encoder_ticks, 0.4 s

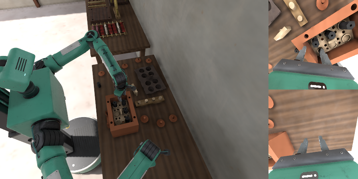R joints 123 78 -120 106 -83 90 -143, 504 -489 926, 0 1 -100, -18 -98 -1, 40. L joints 105 12 -101 98 103 -80 33, 519 -54 916, 0 -1 -100, -77 -64 1, 50. Torso joints 525. Base. Camera 393 -575 1788, 22 52 -83, 92 -39 0
3447,2933,683,3257,1105,3074,420,40,3237,2181,904,3157,3221,1136,2425,50,525,0,0,2048

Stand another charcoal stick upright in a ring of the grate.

3447,2933,683,3257,1105,3073,420,40,3233,2239,906,3193,3210,1125,2203,50,525,0,0,2048
